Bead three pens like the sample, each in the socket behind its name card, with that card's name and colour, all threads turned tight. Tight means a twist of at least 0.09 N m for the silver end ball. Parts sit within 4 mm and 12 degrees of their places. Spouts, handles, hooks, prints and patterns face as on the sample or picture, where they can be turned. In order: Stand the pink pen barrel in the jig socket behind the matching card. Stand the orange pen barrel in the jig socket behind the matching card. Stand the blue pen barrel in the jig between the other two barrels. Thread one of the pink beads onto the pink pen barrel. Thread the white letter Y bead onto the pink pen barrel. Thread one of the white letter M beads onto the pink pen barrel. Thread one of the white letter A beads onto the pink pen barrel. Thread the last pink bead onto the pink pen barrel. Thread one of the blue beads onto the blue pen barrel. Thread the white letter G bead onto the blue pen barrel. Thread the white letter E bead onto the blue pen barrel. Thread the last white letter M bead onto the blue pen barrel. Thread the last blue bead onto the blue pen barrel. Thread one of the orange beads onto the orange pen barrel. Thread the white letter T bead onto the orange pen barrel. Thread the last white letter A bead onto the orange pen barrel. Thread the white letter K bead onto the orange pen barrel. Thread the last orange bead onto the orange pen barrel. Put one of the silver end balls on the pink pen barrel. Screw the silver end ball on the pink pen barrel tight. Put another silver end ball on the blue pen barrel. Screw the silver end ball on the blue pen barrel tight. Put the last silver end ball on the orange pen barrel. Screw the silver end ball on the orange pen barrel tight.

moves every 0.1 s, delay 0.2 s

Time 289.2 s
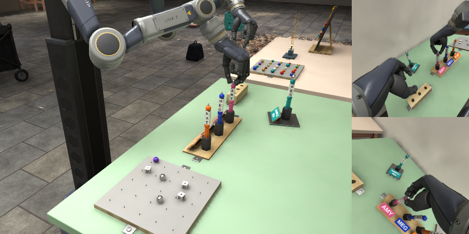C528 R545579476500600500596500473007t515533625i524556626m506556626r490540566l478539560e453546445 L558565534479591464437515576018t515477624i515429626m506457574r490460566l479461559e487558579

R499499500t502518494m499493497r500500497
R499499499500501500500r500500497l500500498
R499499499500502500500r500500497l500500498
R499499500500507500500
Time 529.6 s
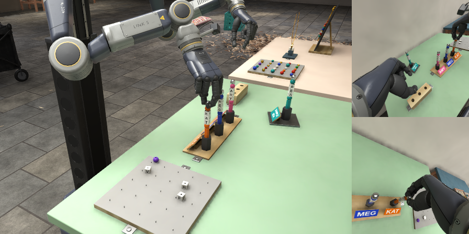C528 R520579435500600500550500413003t509538623i523553625m506559626r490543556l478542551e435549433 L558565534479591464436515576018t515477624i515429626m506457574r490460566l479461559e487558579

R498499499500519500500
R498499499500519501500t515521492m500486493
R498499499500518501500e518493503
R498499499500511500500t514522491i499495498
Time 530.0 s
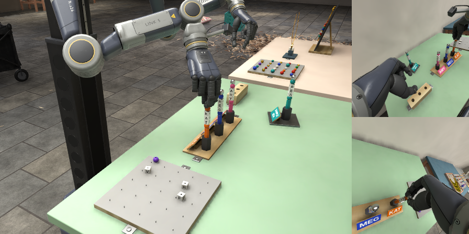C528 R520579436500600500527500404002t509539623i523552624m505559626r490543556l478542551e440548435 L559565534479591464436515576018t515477624i515429626m506457574r490460566l479461559e487558579

hold
Rm499484492
hold
Rt510516494i499497498m499487494
Rt503505498i499499499m500496498
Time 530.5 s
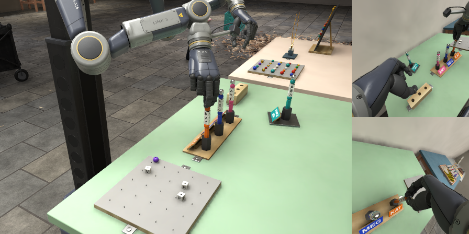C528 R520579436500600500514500401001t512539623i524551624m506560626r490543556l478542551e444547437 L558565534479591464437515576018t515477624i515429626m506457574r490460566l479461559e487558579

Rt500499500i500501500m500501500
Rt500498500i500502500m500502500
Rt501497500i500504500m500503500
Rt501496500i500505501m500503500
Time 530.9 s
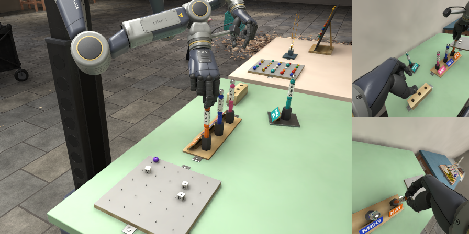C528 R520579436500600500514500401005t510537624i524551624m507562626r490543556l478542551e445547437 L558565534479591464437515576018t515477624i515429626m506457574r490460566l479461559e487558579

Rt503494500i501512501m500505499r500498504l500499502
Rt503495501i501513502l501498505
Ri500511501m500500499r500498507l500499504
R499500500t502498501i499503501m500498500r500500504
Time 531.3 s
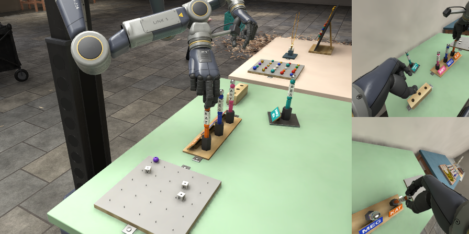C528 R520579435500600500514500401019t513531624i525563625m507567625r490541559l478540554e444547436 L558565534479591464437515576018t515477624i515429626m506457574r490460566l479461559e487558579

Ri499499500r500500504l500500502
Rr500500502
Rr500500502
Rr500500502l500500502
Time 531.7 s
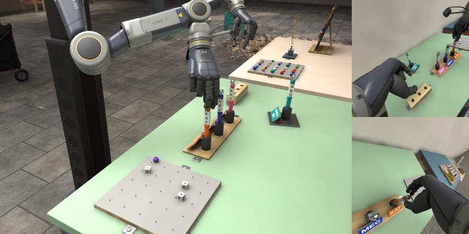C528 R520579435500600500514500401021t515529625i524565625m507565625r490541564l478540557e444547436 L558565533479591464437515576018t515477624i515429626m506457574r490460566l479461559e487558579

hold
R499499500500498500500t500496500i500504500m500504500r500499501
R499499500500488500500t500488500i500512500m500512500l501500501
R499499499500476500500t500488499i500512500m500512500
R498499499501464500500l501499501e468506488
R498498500501457499500
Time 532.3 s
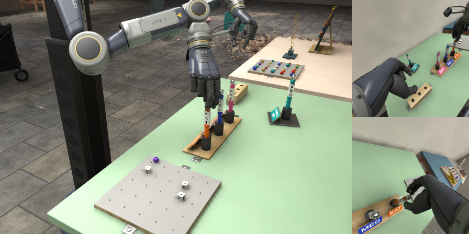C528 R520579435500600500521500402030t515524625i524570625m507570625r490540566l478540559e443547436 L558565534479591464437515576018t515477624i515429626m506457574r490460566l479461559e487558579

R498498500500458499500t500499500e465502487
R498497500499464499500
R499492500500478500500
R498485500
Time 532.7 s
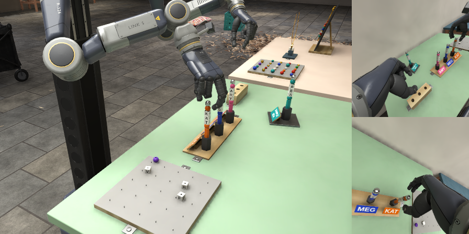C528 R520578435500600500571500430046t515516624i524578625m507578625r490540566l479539560e429549431 L558564533479591464437515576018t515477624i515429626m506457574r490460566l479461559e487558579

R490475497500499500500
R480470493500499500500
R467474487500498500500e477499495
R456483483e465504501
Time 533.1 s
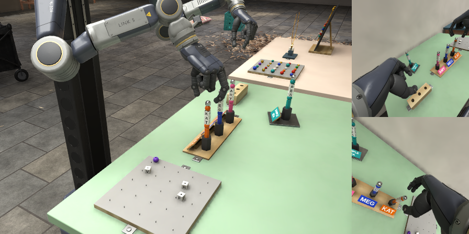C528 R519572435500600500584500446047t515516624i524578625m507578625r490540566l479539560e425548427 L559565533479591464436515576018t515477624i515429626m506457574r490460566l479461559e487558579

R452491481501499500500e457509510
R451496481500498500500e455509517
R453499482500498501500e458508522
R457500483500498501500e464507524
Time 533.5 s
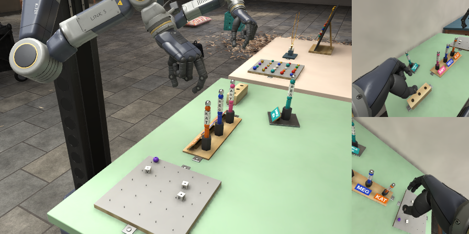C528 R502564428501600500585500447047t515516624i524578625m507578625r490540566l479539560e411549428 L558565533479591464437515576018t515477624i515429626m506457574r490460566l479461559e487558579

R468501487e474504518
R479501492
R489501496
R496500499
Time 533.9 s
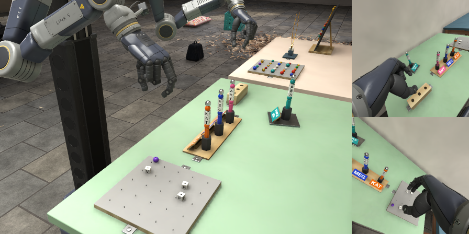C528 R484564420501600500587499450047t515516624i524578625m507578625r490540566l479539560e393553439 L558564533479591464436515576018t515477624i515429626m506457574r490460566l479461559e487558580

hold
hold
hold
hold
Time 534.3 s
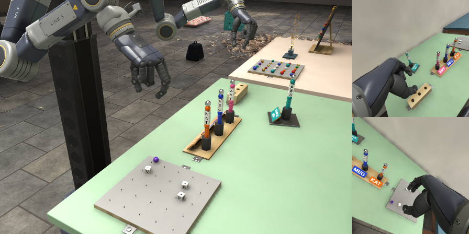C528 R482564420500600500587500450047t515516624i524578625m507578625r490540566l479539560e393553439 L558565533479591464437515576018t515477624i515429626m506457574r490460566l479461559e487558579

hold
hold
hold
hold
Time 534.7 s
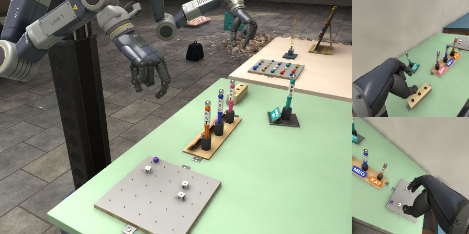C528 R482564420500600500587500450047t515516624i524578625m507578625r490540566l479539560e393553439 L558564533479591464437515576018t515477624i515429626m506457574r490460566l479461559e487558579

hold
hold
hold
hold
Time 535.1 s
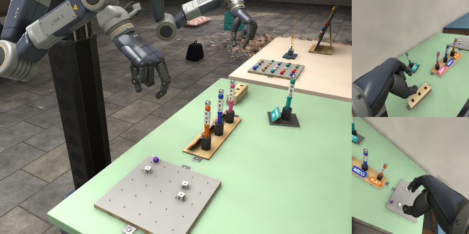C528 R482564419500600500587500450047t515516624i524578625m507578625r490540566l479539560e393553439 L558565533479591464437515576018t515477624i515429626m506457574r490460566l479461559e487558579

done
